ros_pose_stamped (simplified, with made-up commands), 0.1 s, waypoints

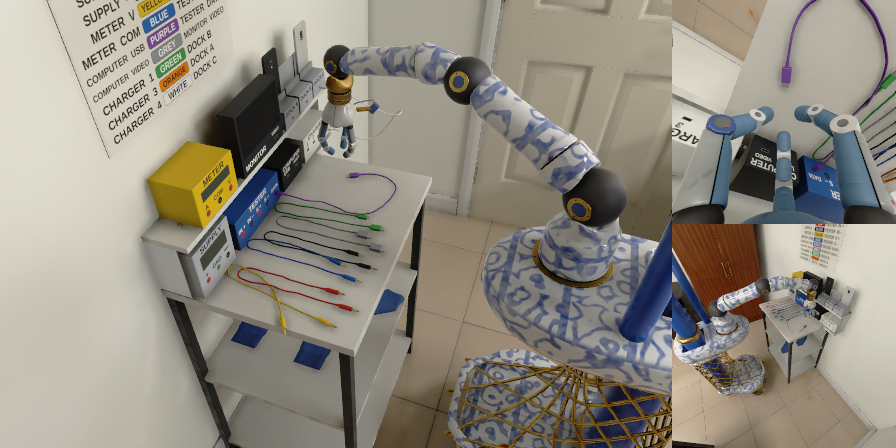R 668 -199 919, 3 -1 -100, -3 100 -1, 29, tips 0 -22 147, 20 11 147, -19 11 147. Base. Camera 180 912 1749, 31 -67 -67, -92 -38 -4
pose: {position: {x: 0.6680, y: -0.1992, z: 0.9186}, orientation: {x: -0.014, y: 1.000, z: -0.003, w: 0.015}}
gripper: {position: 0.0291}
thumb: {thumb_x: 0.0000, thumb_y: -0.0223, thumb_z: 0.1470}
index: {index_x: 0.0201, index_y: 0.0110, index_z: 0.1471}
middle: {middle_x: -0.0195, middle_y: 0.0109, middle_z: 0.1470}
base: {forward: 0.0000, left: 0.0000, turn_left: 0.000}

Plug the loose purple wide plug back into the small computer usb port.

pose: {position: {x: 0.6506, y: -0.2069, z: 0.8689}, orientation: {x: -0.015, y: 1.000, z: -0.003, w: 0.016}}
gripper: {position: 0.0305}
index: {index_x: 0.0207, index_y: 0.0118, index_z: 0.1471}
middle: {middle_x: -0.0194, middle_y: 0.0109, middle_z: 0.1470}
